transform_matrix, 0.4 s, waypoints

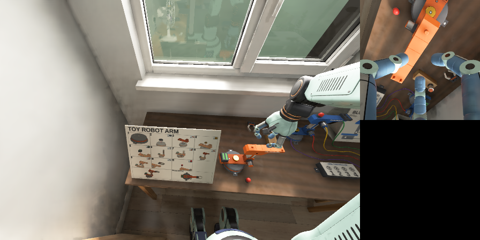R 360 -138 239, -2 -1 -100, 100 3 -2, 39, tips 0 -28 147, 24 14 146, -24 14 146. Base. Camera 52 215 724, 63 4 -78, 6 -100 0
matrix: -0.031 0.999 -0.025 0.360 0.999 0.031 -0.009 -0.138 -0.008 -0.025 -1.000 0.239; gripper: 0.039; thumb: 0.000 -0.028 0.147; index: 0.024 0.014 0.146; middle: -0.024 0.014 0.146
base: 0.000 0.000 0.000

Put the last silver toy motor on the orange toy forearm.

matrix: -0.031 0.999 -0.025 0.360 0.999 0.031 -0.009 -0.139 -0.008 -0.025 -1.000 0.239; gripper: 0.041; thumb: 0.000 -0.029 0.147
base: -0.001 -0.014 0.000
